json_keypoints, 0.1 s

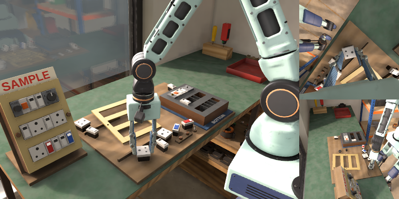R 386 116 58, 0 0 -100, 73 69 0, 43. Base. Camera -5 668 611, 48 -73 -49, -83 -56 2
{"arm": {"points": [386.3, 115.2, 177.5, 363.2, 93.9, 57.5, 408.8, 137.1, 57.5]}, "base": [0.0, 0.0, 0.000]}

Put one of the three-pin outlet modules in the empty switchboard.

{"arm": {"points": [386.2, 115.2, 183.5, 366.1, 96.6, 63.5, 406.0, 134.5, 63.6]}, "base": [-0.1, -0.1, 0.000]}
